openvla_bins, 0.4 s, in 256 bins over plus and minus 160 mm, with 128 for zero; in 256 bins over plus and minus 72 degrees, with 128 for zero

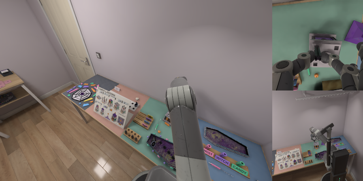R 358 153 878, 5 78 63, 73 40 -56, 8, tips 0 -16 175, 30 98 175, 0 15 178, -30 94 177. Base. Head 33 42. Camera 868, 0 -75 -66

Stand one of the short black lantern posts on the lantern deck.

128 134 132 128 128 128 0 128 128 128 128 128 128 128 128 128 128 128 128 128 128 128 128 128
